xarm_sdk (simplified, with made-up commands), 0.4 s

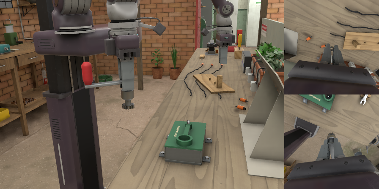R 319 -336 240, 0 0 -100, 67 -74 0, 18. L 457 329 183, 1 1 -100, -35 94 0, 12. Base. Camera 628 -906 416, -41 86 -30, 91 41 -4
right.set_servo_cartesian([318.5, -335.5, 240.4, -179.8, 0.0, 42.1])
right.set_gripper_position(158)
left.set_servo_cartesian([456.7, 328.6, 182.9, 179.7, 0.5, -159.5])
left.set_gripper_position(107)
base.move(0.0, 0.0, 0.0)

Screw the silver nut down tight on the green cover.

right.set_servo_cartesian([318.3, -335.8, 241.6, -179.8, 0.2, 42.1])
right.set_gripper_position(5)
left.set_servo_cartesian([439.3, 226.7, 182.0, 180.0, 0.1, -140.8])
left.set_gripper_position(4)
